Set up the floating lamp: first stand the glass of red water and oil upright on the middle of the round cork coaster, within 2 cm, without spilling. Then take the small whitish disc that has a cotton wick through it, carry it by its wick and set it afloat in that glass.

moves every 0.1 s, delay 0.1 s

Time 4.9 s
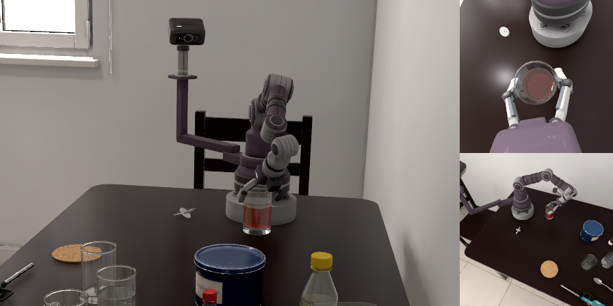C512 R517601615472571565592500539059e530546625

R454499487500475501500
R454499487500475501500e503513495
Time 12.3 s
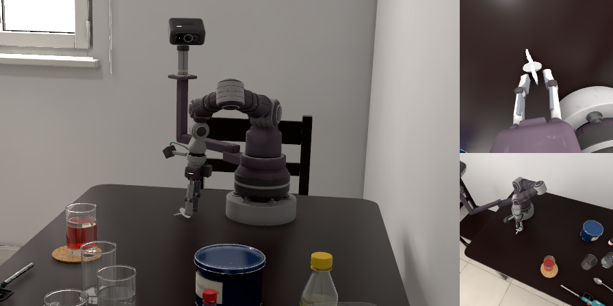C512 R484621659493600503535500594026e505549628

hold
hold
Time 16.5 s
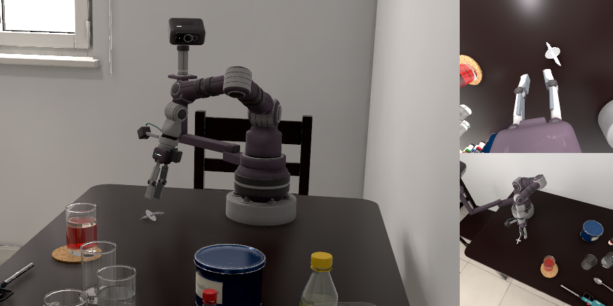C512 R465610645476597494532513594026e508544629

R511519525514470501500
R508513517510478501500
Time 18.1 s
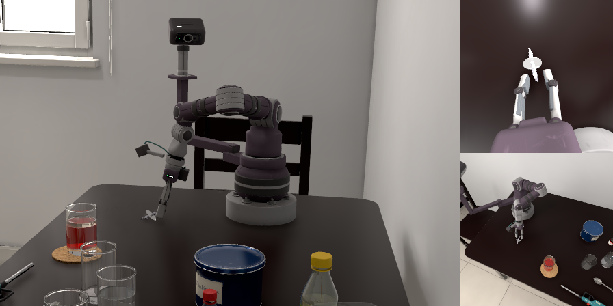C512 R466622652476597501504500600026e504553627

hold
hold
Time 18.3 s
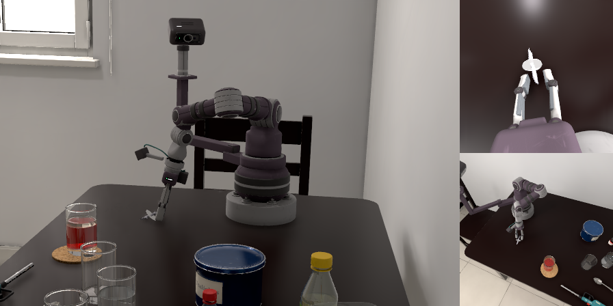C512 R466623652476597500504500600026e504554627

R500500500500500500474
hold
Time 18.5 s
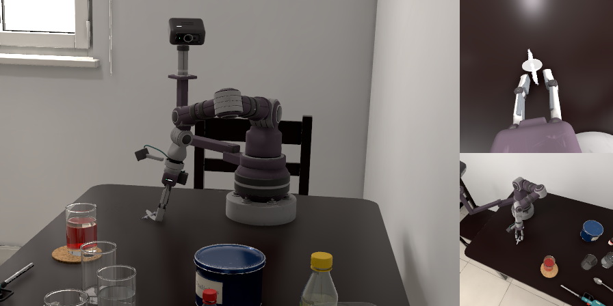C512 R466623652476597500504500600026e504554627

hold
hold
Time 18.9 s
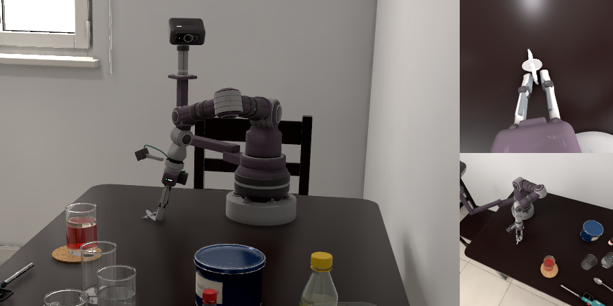C512 R466623652476597500504500600007e504554627

hold
hold
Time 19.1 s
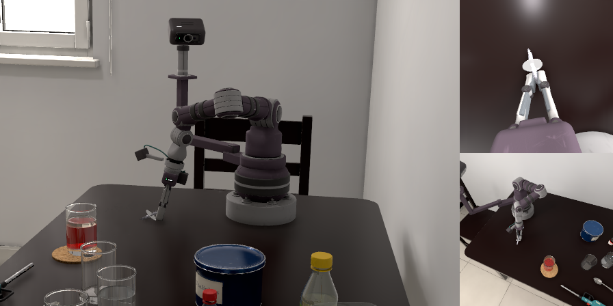C512 R466623652476597500504500600005e504554627

hold
hold
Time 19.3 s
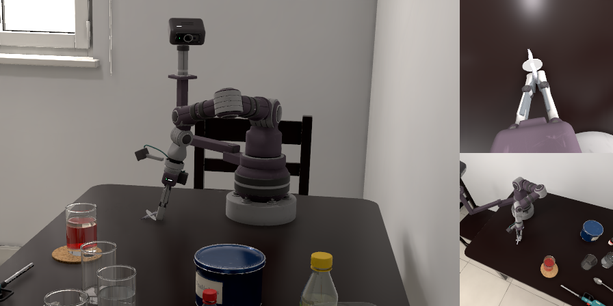C512 R466623652476597500504500600004e504554627

R499491499500501500500
R498481496499504500500
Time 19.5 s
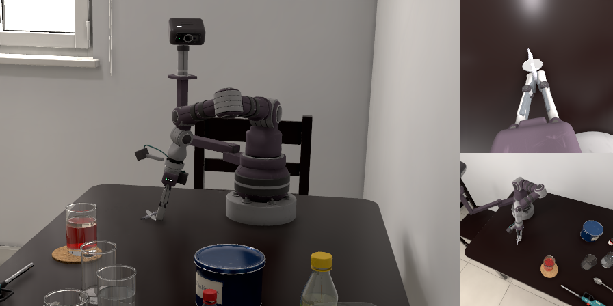C512 R466623652476597501504500600004e504553627

R493469488494512501500e509480503
R489462479489522501500
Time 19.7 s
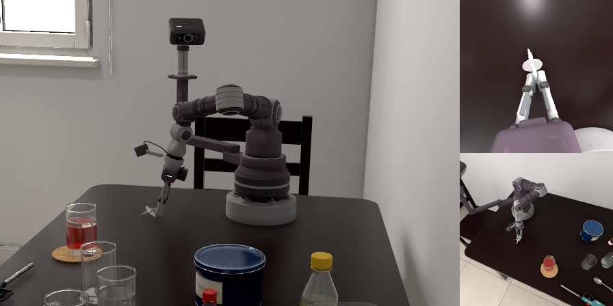C512 R466618651475597500508502600004e505550627

R484461471485530501500
R481464466482535500500
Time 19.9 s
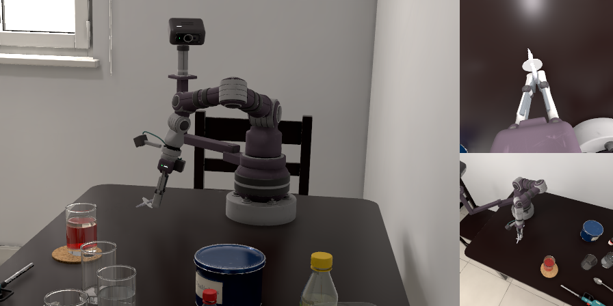C512 R463612647474597497524510597004e507546628

R480467463480538499500
R479468462479539499500
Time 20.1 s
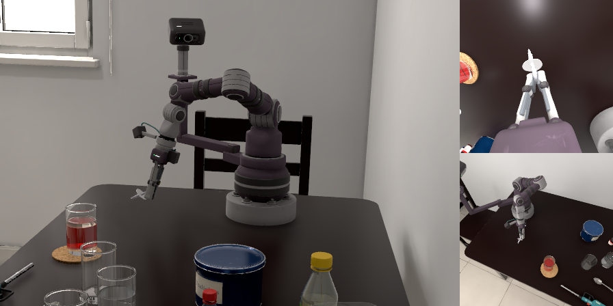C512 R460606641473596492543520588004e508542630

R479469462479538498500
R479471462479538497500
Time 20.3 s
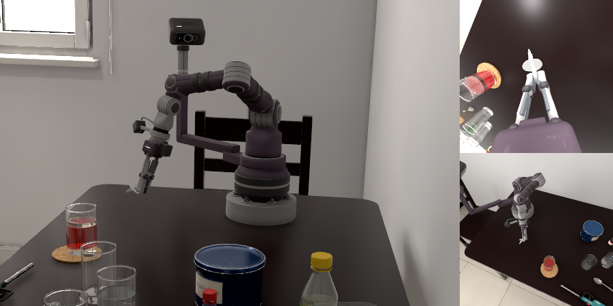C512 R456601635471595487561529574004e508539632

R479474462479538495500
R480477462478538495500
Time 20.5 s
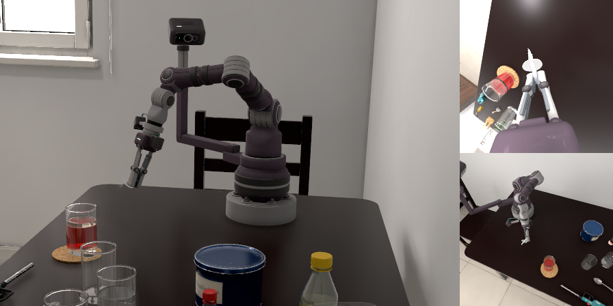C512 R451596627470593481579536550004e507537634

R479480462478538494500
R480483462477537493500
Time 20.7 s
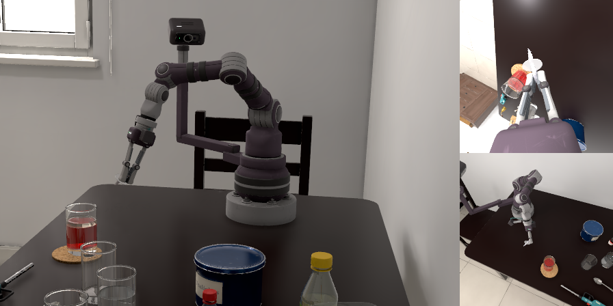C512 R449593623468592478586538533004e505536636

R479485462477537492500
R479488462477536491500
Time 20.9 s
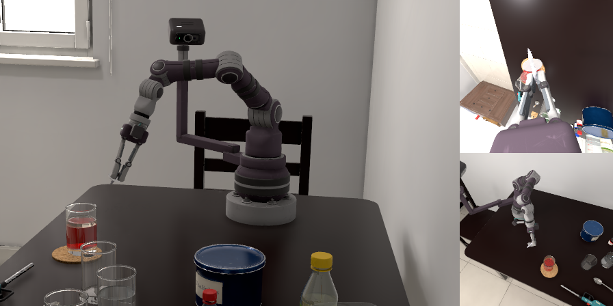C512 R445590616467590473592537509004e502536638

R479491462477536490500
R479494462476535489500
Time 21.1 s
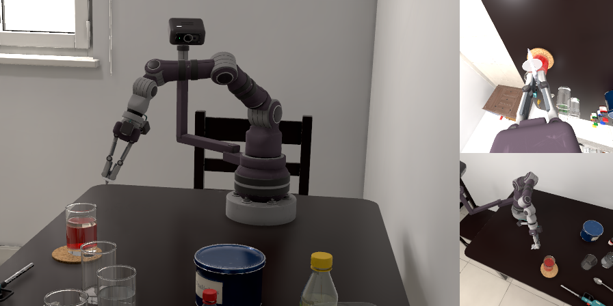C512 R442589610465588468594532486004e499538640

R479497462476535488500
R480500463476534487500
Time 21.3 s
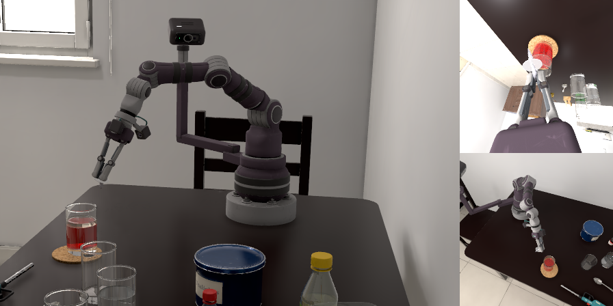C512 R438588604464586464590523464004e495541641

R482501467478530488500
R485501473481524490500
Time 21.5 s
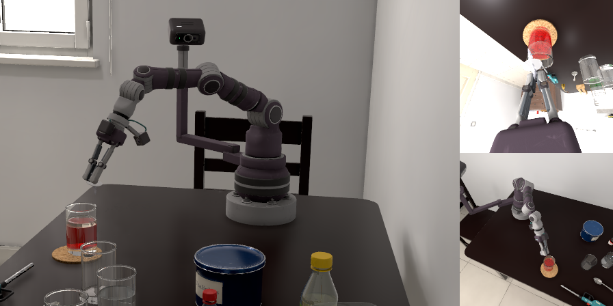C512 R435588598462583460583511446004e490545642

R490501483488516493500
R494501492
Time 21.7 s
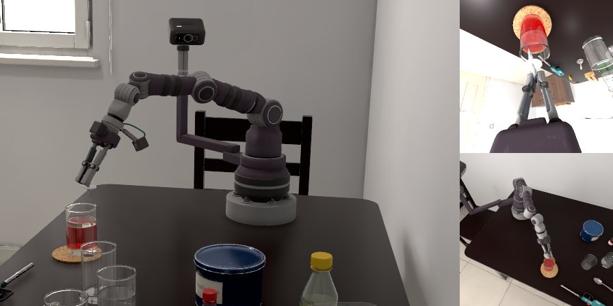C512 R433588595461581457577503436004e488550643

hold
hold
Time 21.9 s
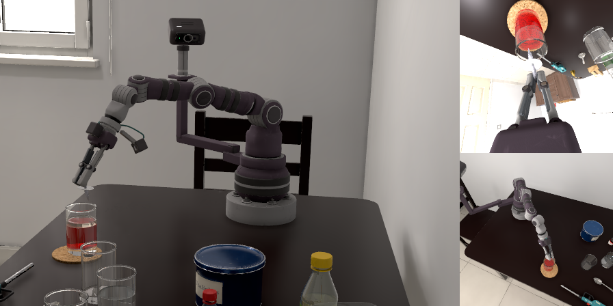C512 R432588594461581456575500434004e487551643

R500501500499500500500
hold
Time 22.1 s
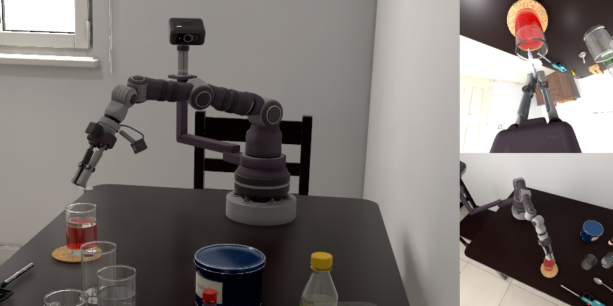C512 R432588594461581456575500434004e487551643

hold
R500500500
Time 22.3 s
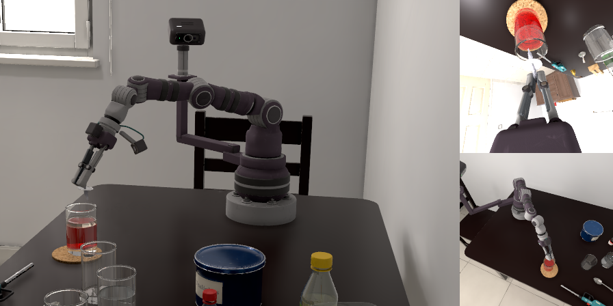C512 R432588594461581456575500434004e487551643

hold
R500504500
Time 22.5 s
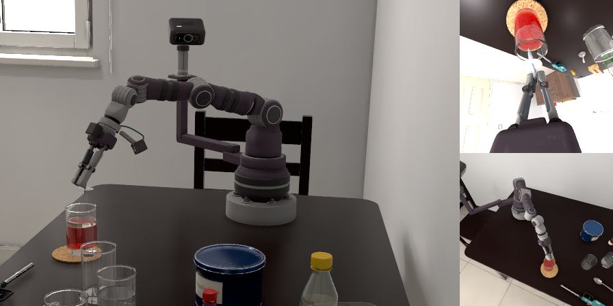C512 R432588594461581456575500434004e487551643

R500512499
R500520499
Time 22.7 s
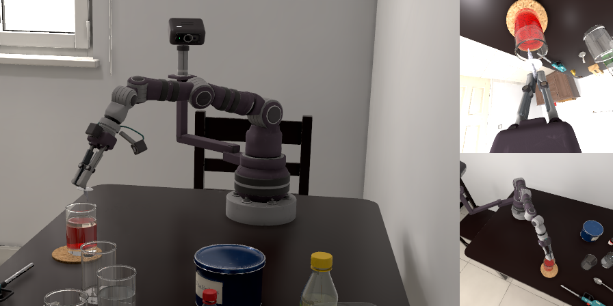C512 R432590594461581455575500434004e487551643

R500527499
R500530500
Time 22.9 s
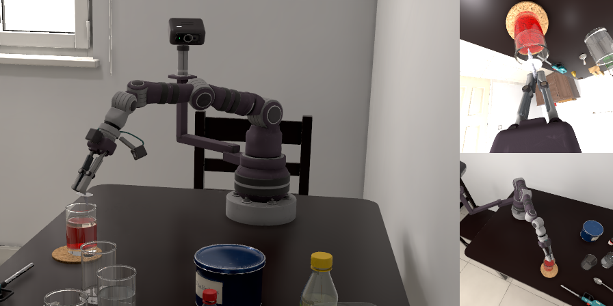C512 R432594594461581456575500434004e488552642

R500530500
R500526500
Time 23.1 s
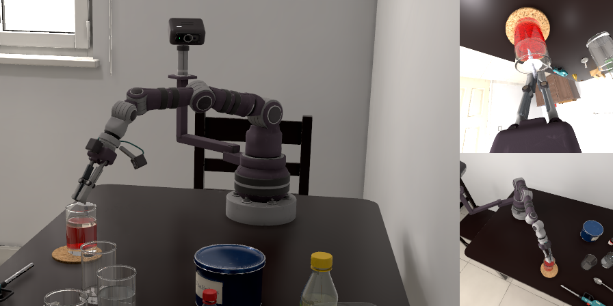C512 R432599594461581456575500434004e488553641

R500520500
R500514500500500500510
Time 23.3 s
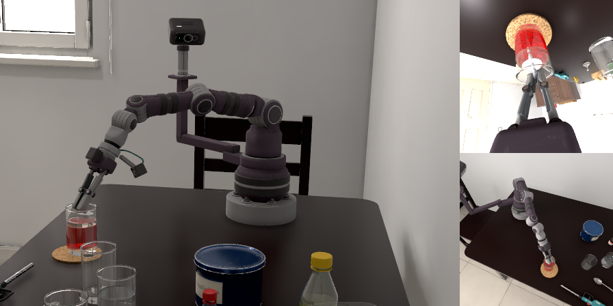C512 R432603594461581455575500434004e488555641

R500508501500500500507
R500503500
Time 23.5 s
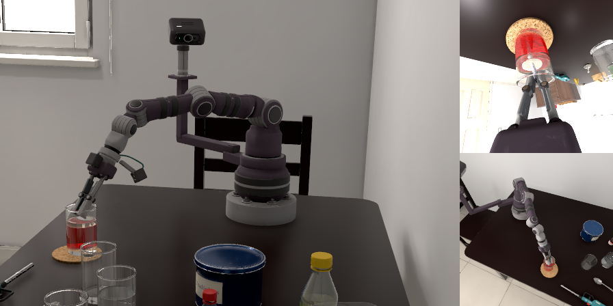C512 R432604594461581455575500434011e488556640

hold
hold
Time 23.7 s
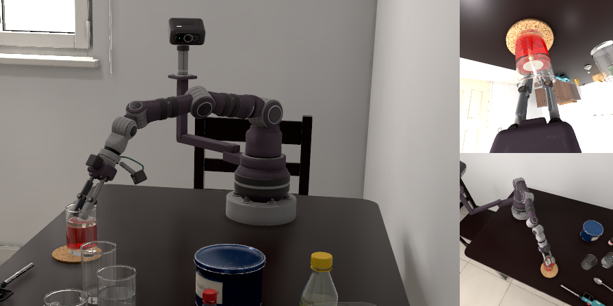C512 R432605594461581455575500434013e488556640

hold
hold
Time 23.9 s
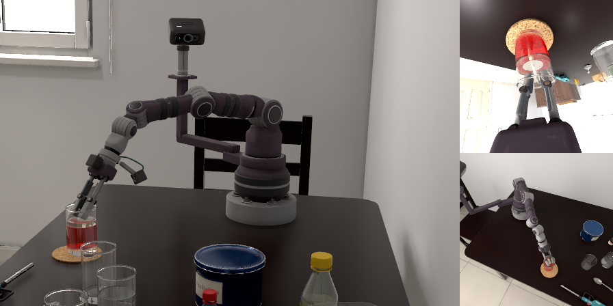C512 R432604594461581455575500434013e488556640

hold
R500490500
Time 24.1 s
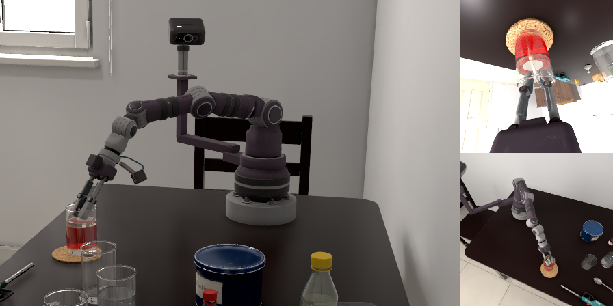C512 R432604594461581455575500434013e488556640

R500479501500500500540
R503466503500500500540
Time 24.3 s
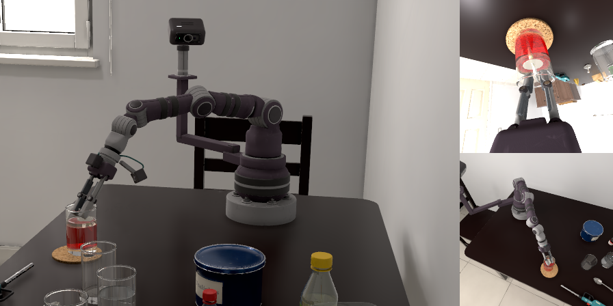C512 R432602594461581455575500434013e488555641

R508458506501500500540
R516453513501500500540
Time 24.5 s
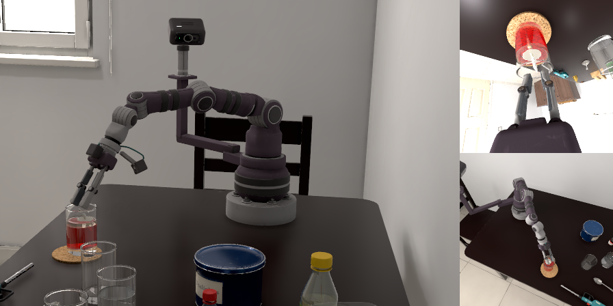C512 R433595595461581456575500434024e489550641

R523453520500500500540e530453501
R524460521499500500540
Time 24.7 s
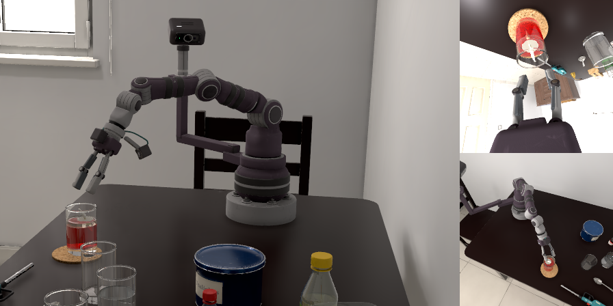C512 R436588597461581456575501434041e493542641

R521469517499500499540
R513482511500500499540
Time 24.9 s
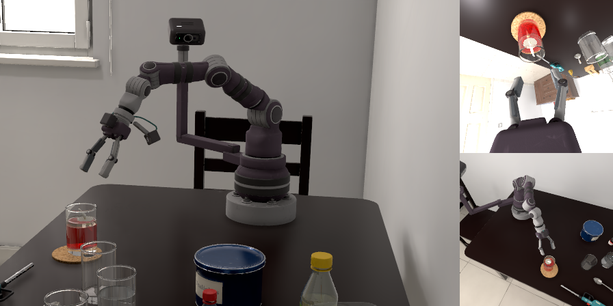C512 R441581601461581455575500434063e498536641

R507492505500500499533
hold
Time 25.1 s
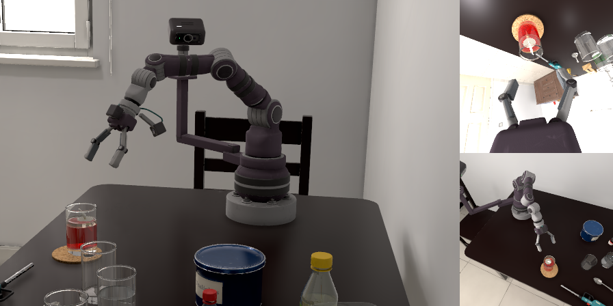C512 R442580602461581456575500434077e500534642

hold
hold
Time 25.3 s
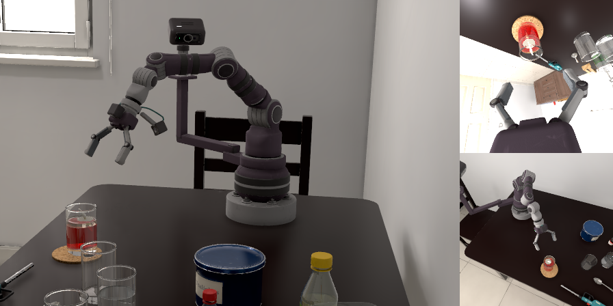C512 R442580602461581456575500434092e500534642

hold
hold
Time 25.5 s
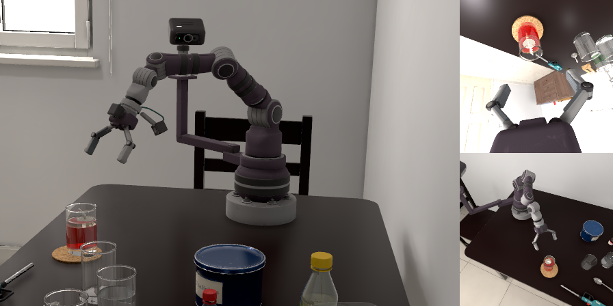C512 R442580602461581456575500434092e500534642

hold
hold
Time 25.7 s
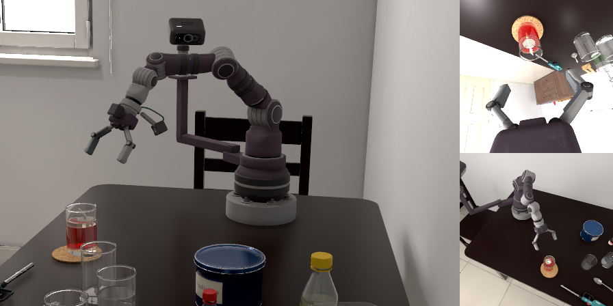C512 R442580602461581456575500434092e500534642

hold
hold
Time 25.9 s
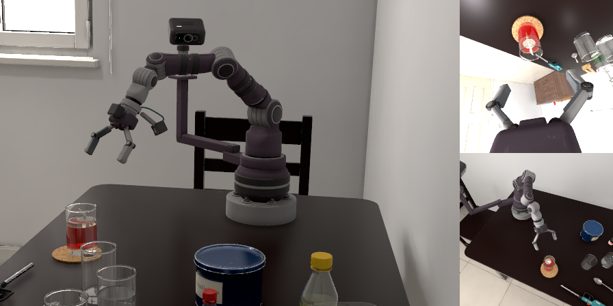C512 R442580602461581456575500434092e500534642

hold
hold
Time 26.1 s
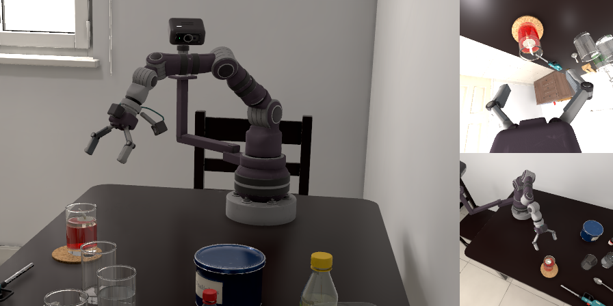C512 R442580602461581456575500434092e500534642

hold
hold
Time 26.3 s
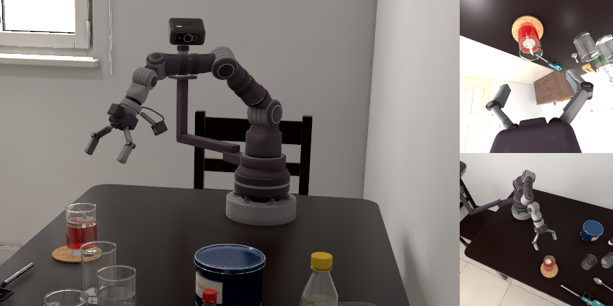C512 R442580602461581456575500434092e500534642

hold
hold
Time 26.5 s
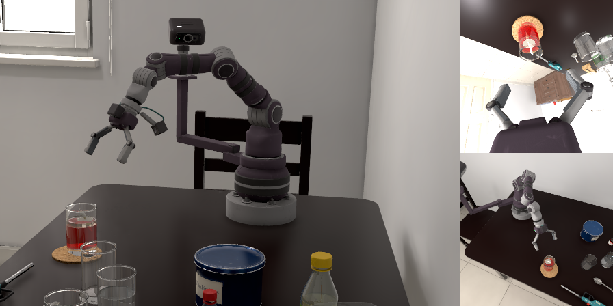C512 R442580602461581456575500434092e500534642

hold
hold
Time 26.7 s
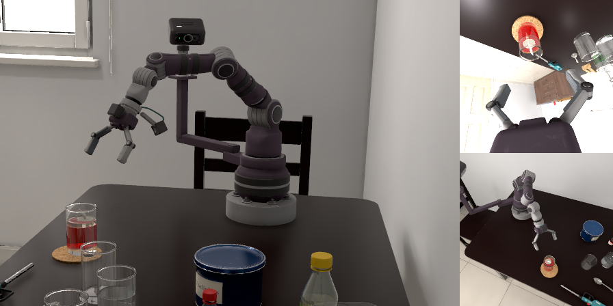C512 R442580602461581456575500434092e500534642

done
